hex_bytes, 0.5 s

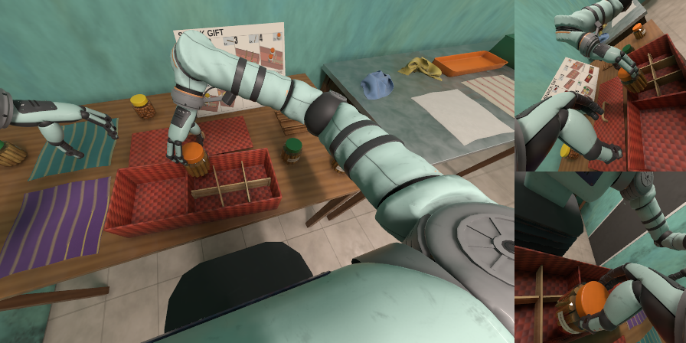R -152 356 265, 0 100 -1, -51 -1 -86, 51, tips 12 6 105, 18 70 106, 3 69 105. L -323 290 232, 0 100 0, -62 0 -79, 56, tips 13 -5 104, 18 -74 106, 3 -73 105. Base. Head -17 52. Camera 542, 4 86 51, 100 -4 0

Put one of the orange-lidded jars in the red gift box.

7F581A83F80380E7F98F37F27FE80080080080080681080D8058017FD8008008004E2800800800800800800800800800800800800800800
